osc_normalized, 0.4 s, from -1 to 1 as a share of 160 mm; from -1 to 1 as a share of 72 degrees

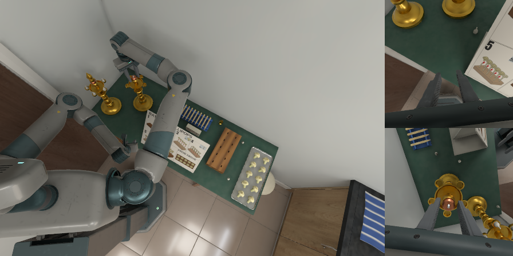R 696 -141 327, 0 0 -100, -59 81 0, 43. L 370 -88 85, 50 4 -87, 8 -100 0, 39. Base. Camera 51 -370 1227, 33 -10 -94, -6 -99 9

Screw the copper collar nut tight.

[0.001, 0.000, -0.001, -0.001, -0.002, 0.001, 1.00, 0.000, 0.000, 0.000, 0.000, 0.000, 0.000, 0.40, 0.000, 0.000, 0.000]
